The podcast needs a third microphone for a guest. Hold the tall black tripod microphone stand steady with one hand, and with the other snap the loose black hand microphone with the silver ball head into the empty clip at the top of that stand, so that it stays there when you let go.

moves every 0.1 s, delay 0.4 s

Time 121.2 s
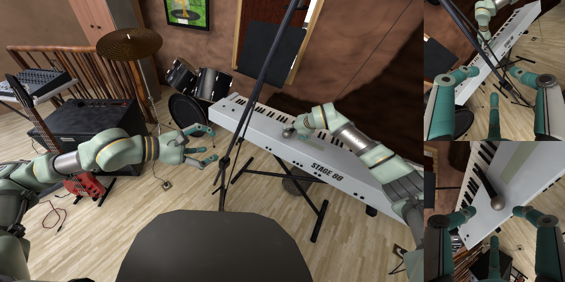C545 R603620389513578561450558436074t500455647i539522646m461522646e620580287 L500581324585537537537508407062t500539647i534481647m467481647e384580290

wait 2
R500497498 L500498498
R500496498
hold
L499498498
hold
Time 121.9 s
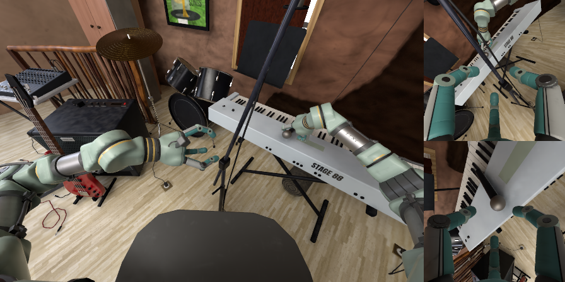C545 R603621389513578561449558437074t500455647i539522646m461522646e620580287 L500582324585537537537508407062t500539647i534481647m467481647e384581290

hold
hold
R501505503t500503500i498499500m502499500e496499505
R502513507t500511498i487492498m513492498e494499507
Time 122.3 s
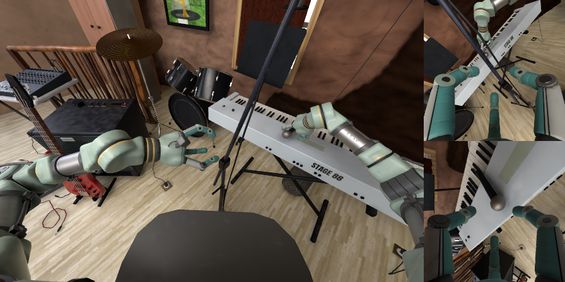C545 R603620389513578561449558437074t500455647i539522646m461522646e620580287 L500582324585537537537508407062t500539647i534481647m467481647e384580290

R503525514t500502500i498499500m502499500
R504533518t500513497i485491496m515491496 L500499499
R504537520t500499501i502501501m498501501
R504535519
R503528517
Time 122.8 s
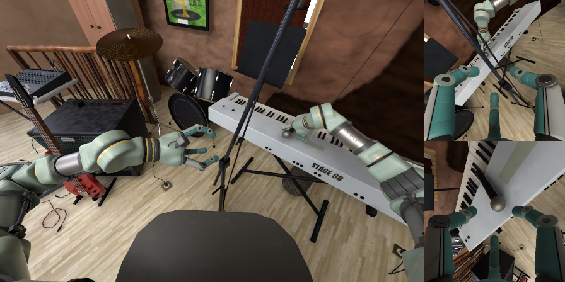C545 R604623391513578561449558437061t500461646i533519646m467519646e619580288 L500582324585537537537509407062t500539647i534481647m467481647e384580290

R502522514
R502517511t500499500
R502514509t500501500i499499500m501499500e484502511
R501511507i499500500m501500500e486501511
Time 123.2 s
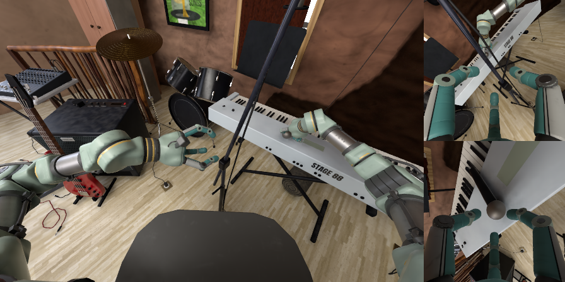C545 R605634397512578561449558436058t500462647i532518646m468518646e612584292 L500582324585537537537508407062t500539647i534481647m467481647e384580290

R502508506t500503500i498499500m502499500e488499510
R501506505t500511497i487493496m513493496
R501505505t500502500i498499500m502499500
hold
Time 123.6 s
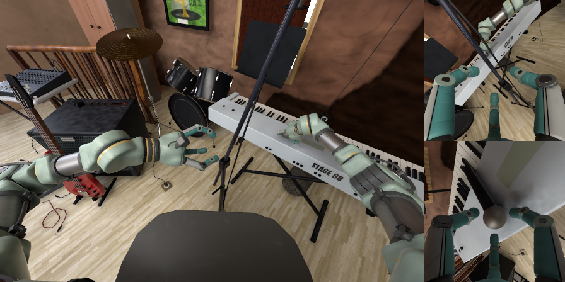C545 R606640401512578561449558436061t500461647i533519646m467519647e608585295 L500582324585537537537508407062t500539647i534481647m467481647e384580290

Ri504503502m496503502
Ri503502501
Rm499501500
Rt500504500i498499501m504497500
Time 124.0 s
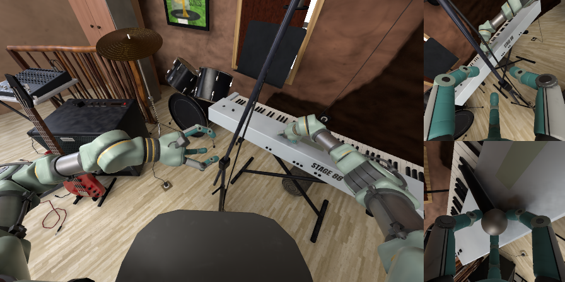C545 R606642403513578561449558436049t500467646i528516645m472516645e605585297 L500582324585537537537508407062t500539647i534481647m467481647e384580290

Rt500505500i497498501
Rt500505500i497498501m504497500
Rt500501500i499500500m501500500
Rt500518493i479489490m522488490
Rt500534483i461478473m540477473
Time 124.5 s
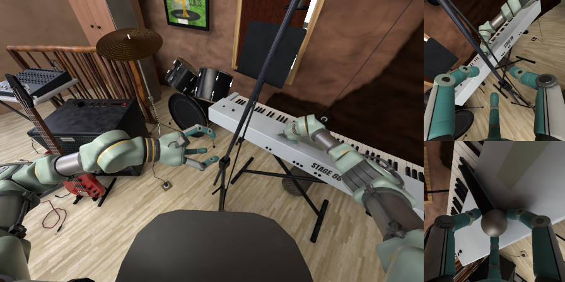C545 R606643403513578561449558437051t500466647i528516646m471517647e605585298 L500582324585537537537508407062t500539647i534481647m467481647e384580290

Rt500544471i452473455m549472455
hold
hold
Rt500542473
hold
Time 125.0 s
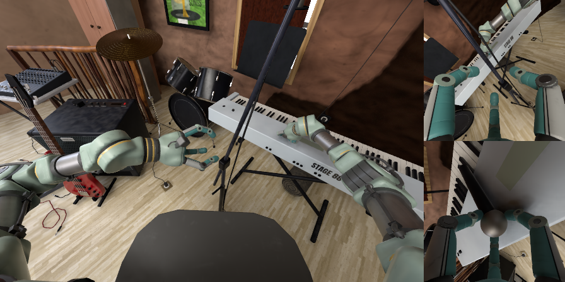C545 R606643403513578561449558437044t500470646i525514646m474515646e605586297 L500582324585537537537508407062t500539647i534481647m467481647e384580290

R499499498
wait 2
R499498498 L500498499
R499494498e496495503 L500494499e500494501
R499488498e496489503 L500488499e500488501
R499479498e496481503 L500480499e500480500
R499471499e497474503 L500473498e500474500
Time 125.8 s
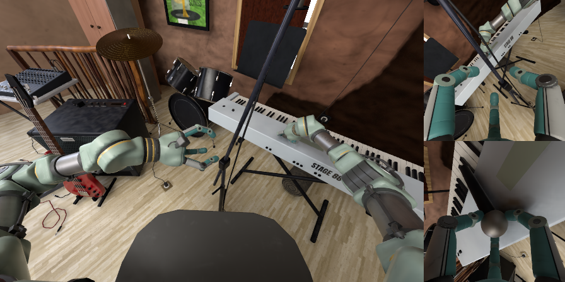C545 R606643403513578562449559437043t500471645i525514645m475516646e605586297 L500582324585537537537508407062t500539647i534481647m467481647e384580290

R499464499e498469503 L500467498e501470502
R499461498e500468502 L500465498e501468502
R500461498e499468502 L500465499e501468502
R500464498e498469502 L500467499e500469501
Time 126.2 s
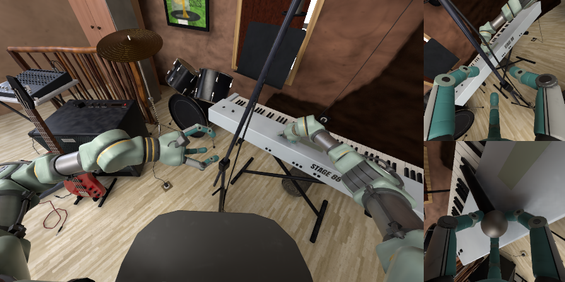C545 R606643403513578561449558436042t500471645i525515645m474516646e605586297 L500581323585537537537508407062t500539647i534481647m467481647e384580290

R500466499e497469502 L500468499e500470500
R500468498e497470503 L499469499e500470500
R500467498e497470503 L499468499e500470500
R500467498e497470502 L499468498e500470500
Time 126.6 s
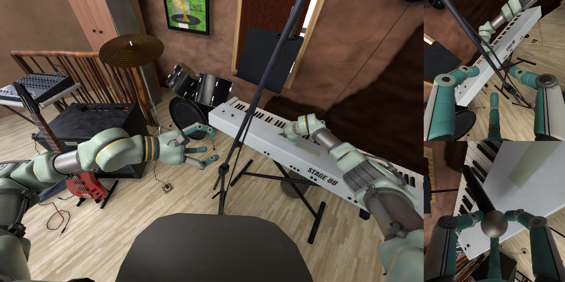C545 R606641403513578561448558436042t500471645i525515645m474516646e606585297 L500580323585537537537508407062t500539647i534481647m467481647e384579291

R499466498e497470503 L500468498e501470501
R499468498e496471503 L500470498e501471500
R499469498e496470503 L500470499e500471500
R499468499e496470503 L500469499e500470500
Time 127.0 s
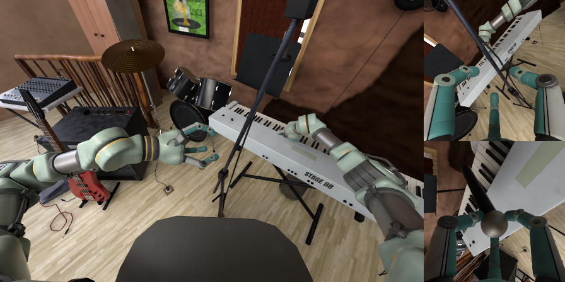C545 R606641403513578561449557436042t500471645i525515645m474516646e606585297 L500580323585537537537508407062t500539647i534481647m467481647e384579290

R499469499e496470503 L500470499e500470500
R499468499e496471503 L500470498e500471500
R499468498e496471503 L499470498e500471500
R499468498e496471502 L499469498e500471500
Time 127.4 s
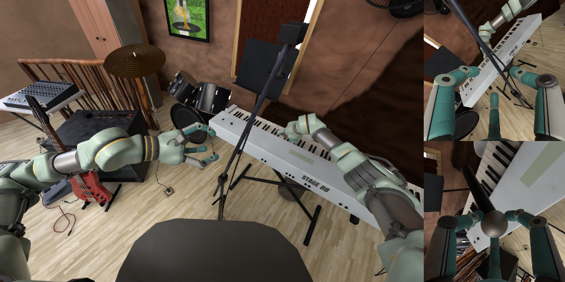C545 R606642403513578561449557436042t500471645i525515645m474516646e606585297 L500580323585537537537508407062t500539647i534481647m467481647e384579290

R499469498e496471502 L499471498e500472500
R500473498e495473503 L500474498e500474499
R500479498e494477503 L500480498e500479498
R500486498e493485503 Le500486498
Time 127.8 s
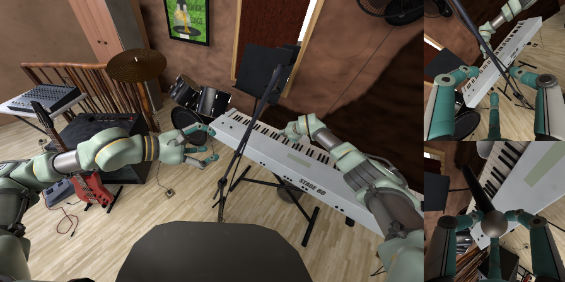C545 R606641403512578561449558436042t500471645i525515645m474516646e606585297 L500580323585537537537508407062t500539647i534481647m467481647e384579290

R499492498
hold
hold
hold
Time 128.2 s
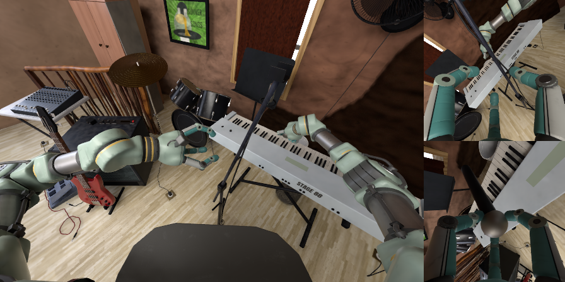C545 R606643403512578561449558436042t500471645i525515645m474516646e605585297 L500581323585537537537509407062t500539647i534481647m467481647e384580290

hold
hold
R499489497
R498482496
R497469493501499500500
